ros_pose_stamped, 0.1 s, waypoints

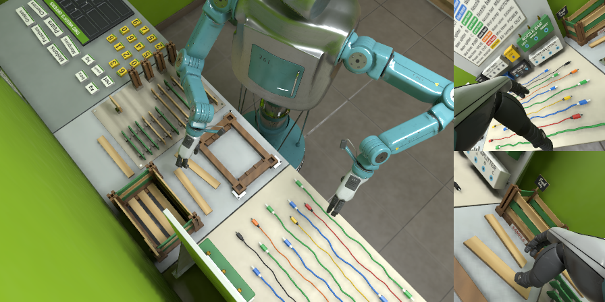R 497 -139 92, -1 0 -100, 99 -14 0, 47, tips 15 16 124, 24 77 126, 6 79 125. L 407 389 220, 0 0 -100, -100 0 0, 96, tips 15 12 123, 21 -106 124, 4 -106 125. Base. Camera 901 242 1476, -33 -18 -92, -49 87 0
right_pose: {position: {x: 0.4966, y: -0.1391, z: 0.0923}, orientation: {x: -0.754, y: -0.656, z: 0.003, w: 0.001}}
right_gripper: {position: 0.0468}
right_thumb: {thumb_x: 0.0153, thumb_y: 0.0162, thumb_z: 0.1244}
right_index: {index_x: 0.0239, index_y: 0.0771, index_z: 0.1257}
right_middle: {middle_x: 0.0060, middle_y: 0.0790, middle_z: 0.1254}
left_pose: {position: {x: 0.4073, y: 0.3890, z: 0.2195}, orientation: {x: 0.707, y: -0.707, z: -0.001, w: 0.000}}
left_gripper: {position: 0.0960}
left_thumb: {thumb_x: 0.0152, thumb_y: 0.0120, thumb_z: 0.1231}
left_index: {index_x: 0.0212, index_y: -0.1057, index_z: 0.1242}
left_middle: {middle_x: 0.0041, middle_y: -0.1062, middle_z: 0.1253}
base: {forward: 0.0000, left: 0.0000, turn_left: 0.000}

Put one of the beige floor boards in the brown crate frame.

right_pose: {position: {x: 0.4958, y: -0.1182, z: 0.0340}, orientation: {x: -0.766, y: -0.643, z: 0.002, w: 0.001}}
right_gripper: {position: 0.0421}
right_thumb: {thumb_x: 0.0153, thumb_y: 0.0168, thumb_z: 0.1245}
right_index: {index_x: 0.0239, index_y: 0.0756, index_z: 0.1257}
right_middle: {middle_x: 0.0060, middle_y: 0.0764, middle_z: 0.1254}
left_pose: {position: {x: 0.4073, y: 0.3886, z: 0.2190}, orientation: {x: 0.707, y: -0.707, z: 0.000, w: 0.000}}
base: {forward: 0.0004, left: -0.0002, turn_left: 0.001}
